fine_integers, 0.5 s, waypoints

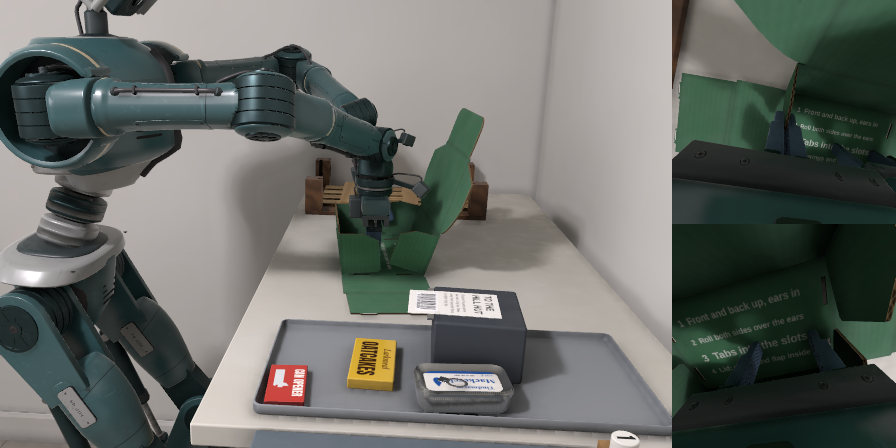R 511 2 15, 0 0 -100, 8 -100 0, 65. L 537 152 55, 31 3 -95, 9 -100 0, 3. Base. Camera 519 -1150 410, -6 96 -28, 100 7 2
51060,218,1494,-31382,-1259,-27,6483,53733,15241,5535,-30847,-1347,-4979,324,0,0,0

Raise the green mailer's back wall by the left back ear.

51212,42,187,-31386,-1000,98,6486,54464,15020,641,-31178,-1103,-3700,295,14,-6,-2
